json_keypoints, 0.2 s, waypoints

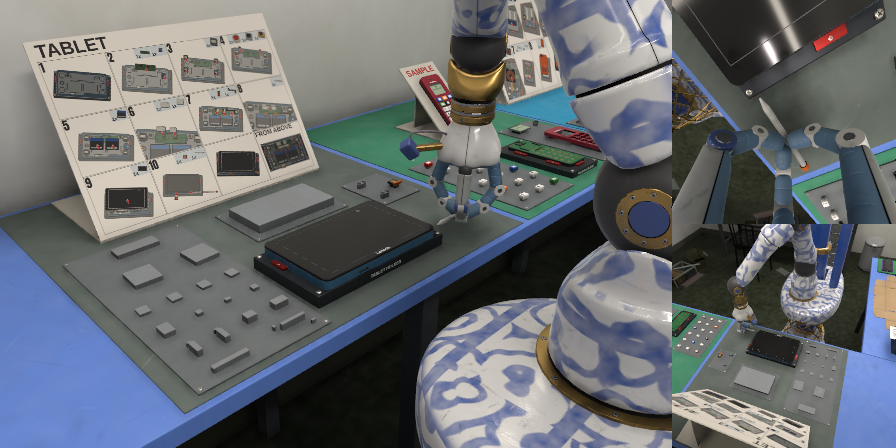R 386 -199 19, 0 -1 -100, 50 -87 1, 3, tips 0 -8 133, 11 7 132, -7 3 133. Base. Camera -84 497 419, 65 -61 -45, -68 -73 -1
{"arm": {"points": [385.8, -197.9, 139.3, 380.3, -188.8, 19.2, 392.0, -209.0, 19.5], "thumb": [0.0, -8.3, 132.8], "index": [11.2, 6.6, 132.5], "middle": [-7.0, 3.2, 133.0]}, "base": [0.0, 0.0, 0.000]}

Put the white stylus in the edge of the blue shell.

{"arm": {"points": [383.9, -190.1, 138.1, 379.2, -182.4, 18.0, 389.2, -199.8, 18.2], "thumb": [0.0, -4.6, 130.5], "index": [5.9, 3.6, 129.5], "middle": [-1.9, 1.3, 129.7]}}
